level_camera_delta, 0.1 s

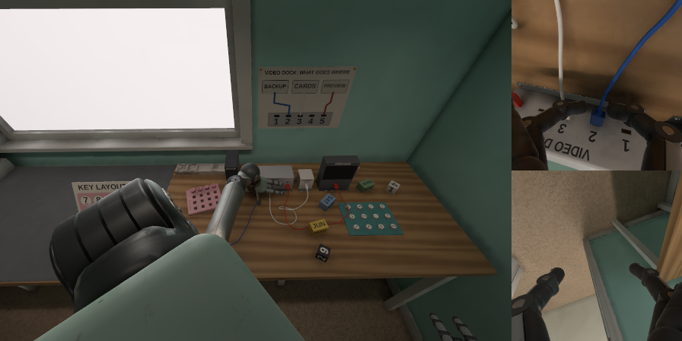R 461 655 10, 32 93 16, 16 -22 96, 85, tips 0 -52 145, 23 102 129, 0 50 147, -23 102 129. L 23 764 636, 20 92 35, -98 20 1, 21, tips 0 21 129, 23 -102 129, 0 -18 131, -23 -102 129. Base. Head 50 44. Camera 1554, 0 70 72, 100 0 0

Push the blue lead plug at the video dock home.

R500500500500500500501t500500500i500500501m500499500r500499501 L498500501500506500492t500497500i500500500m500505500r500500500 B500500500
